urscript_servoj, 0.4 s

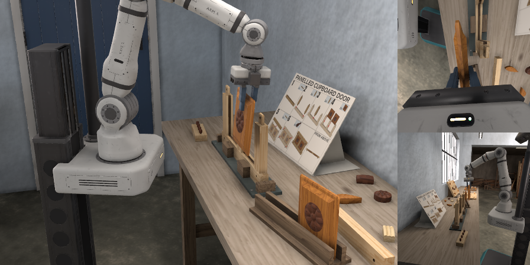R joints 5 9 109 0 68 -117, 480 -39 295, -10 0 -100, 93 37 -9, 22. Torso joints 499. Base. Camera 545 -1541 739, -13 93 -33, 99 13 -2
servoj([0.0911, 0.1542, 1.9078, -0.0047, 1.1782, -2.0362])
rq_move(205)
set_torso([0.499])
set_base([0.000, 0.000, 0.0000])

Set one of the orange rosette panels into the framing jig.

servoj([-0.1203, 0.0556, 1.9165, 0.0034, 1.2635, -1.8206])
rq_move(255)
set_base([0.000, 0.000, -0.0001])
